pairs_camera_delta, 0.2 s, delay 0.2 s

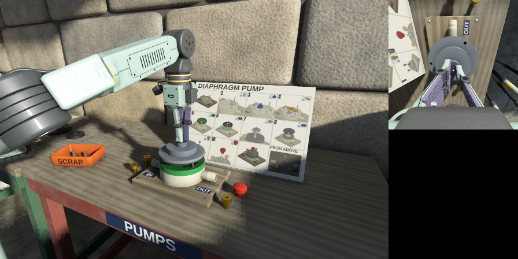R -38 16 639, 2 95 32, -47 29 -83, 10. Base. Camera 372, -1 -95 -33

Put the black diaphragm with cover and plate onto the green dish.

position x=+0 y=+9 z=+3 grip=-9 | base forward=+0 left=+0 turn_left=+0.0
